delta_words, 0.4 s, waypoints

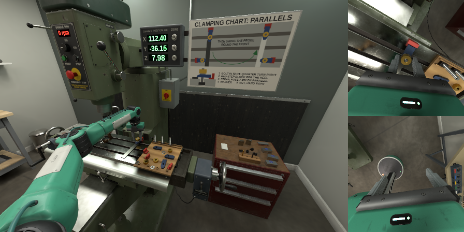R 538 173 -30, 0 100 0, 85 0 -53, 110. L -259 512 758, 0 100 0, 100 0 -1, 37. Base. Head 32 24. Camera 554, 0 41 91, 100 0 0

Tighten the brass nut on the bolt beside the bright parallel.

R right 0 L right 0 ccw 24 B500500500
